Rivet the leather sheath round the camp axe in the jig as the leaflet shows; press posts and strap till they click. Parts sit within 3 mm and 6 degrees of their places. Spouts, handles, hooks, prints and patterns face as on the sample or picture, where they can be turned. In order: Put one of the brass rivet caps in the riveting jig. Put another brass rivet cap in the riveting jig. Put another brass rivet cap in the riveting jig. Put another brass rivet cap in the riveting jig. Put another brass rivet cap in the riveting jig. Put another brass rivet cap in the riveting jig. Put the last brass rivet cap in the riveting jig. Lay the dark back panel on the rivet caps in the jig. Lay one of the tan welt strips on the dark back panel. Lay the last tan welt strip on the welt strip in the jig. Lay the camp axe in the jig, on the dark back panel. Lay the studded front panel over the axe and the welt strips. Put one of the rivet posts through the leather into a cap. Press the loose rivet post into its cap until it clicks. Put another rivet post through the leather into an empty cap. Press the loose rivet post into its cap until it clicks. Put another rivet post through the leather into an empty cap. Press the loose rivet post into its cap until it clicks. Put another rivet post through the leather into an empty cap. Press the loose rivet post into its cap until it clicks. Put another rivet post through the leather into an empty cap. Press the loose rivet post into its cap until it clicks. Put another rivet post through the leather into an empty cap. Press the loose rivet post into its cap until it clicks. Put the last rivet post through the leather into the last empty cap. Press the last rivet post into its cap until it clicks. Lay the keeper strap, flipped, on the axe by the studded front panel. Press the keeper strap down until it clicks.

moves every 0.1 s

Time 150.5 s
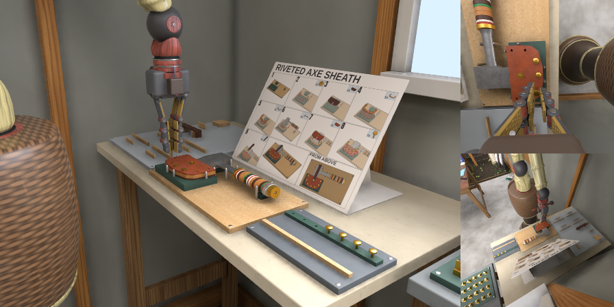C518 R466573487501600500417500444010e422414457

R497506502
hold
hold
hold
hold
R501499498
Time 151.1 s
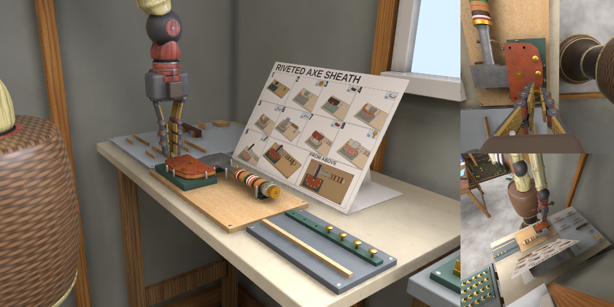C518 R465575488500600500417500444010e423415458

hold
Re508500506
hold
hold
hold
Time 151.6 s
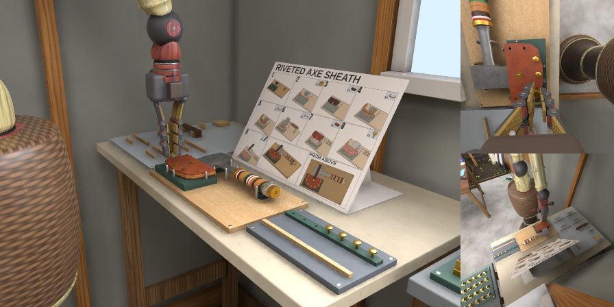C518 R466575487500600500417500444010e424414458

R500501498
R501504498501499501500
R501507499
R501508499
R499505499
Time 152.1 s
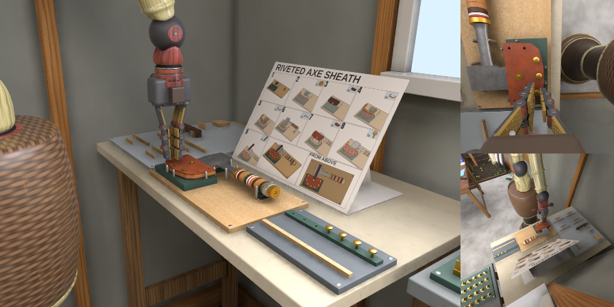C518 R466578487499600501418500443010e427416459

hold
hold
hold
R500500498
R500502498500500500510
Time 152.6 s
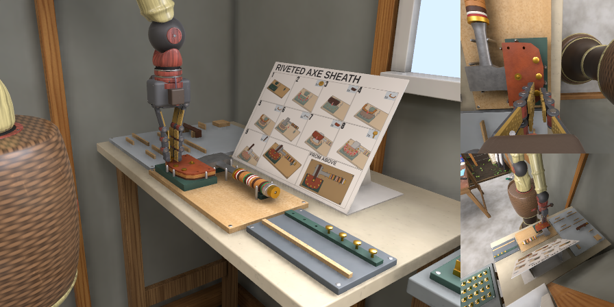C518 R466578487499600501418500443010e427417459

hold
R499500499
hold
hold
R500499499
